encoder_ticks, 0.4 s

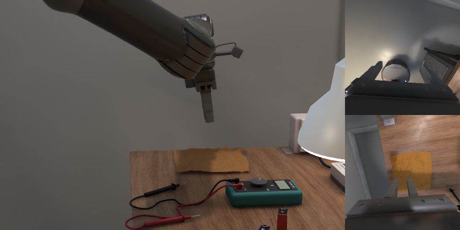R joints 19 56 65 44 -93 84, 463 -647 855, -3 -14 -99, -98 18 0, 24. L joints 60 -22 58 -5 -115 28, 592 -68 961, 0 0 -100, 0 -100 0, 110. Torso joints 731. Camera -834 -280 1190, 95 -20 -24, -21 -98 0
2266,2686,2787,2552,991,3001,24,2730,1803,2704,1988,743,2372,110,731

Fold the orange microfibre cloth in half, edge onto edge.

2384,2600,2504,2482,1123,2869,24,2728,1802,2708,1986,740,2371,110,731
